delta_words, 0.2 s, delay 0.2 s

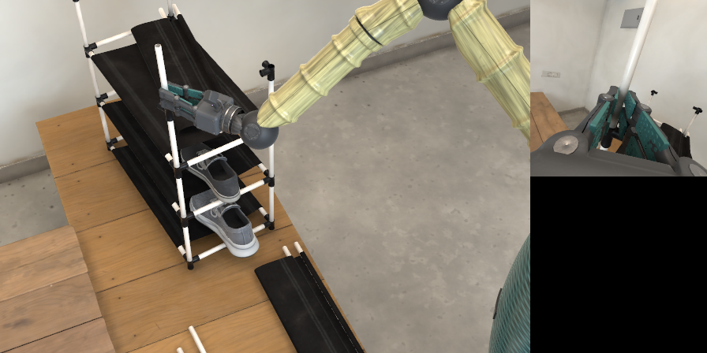R -243 1191 1314, -88 -2 47, 47 0 88, 13. Camera 1872, -2 75 67, 100 2 0

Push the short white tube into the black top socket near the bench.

R up 2 near 1 tipaway 0 close 13
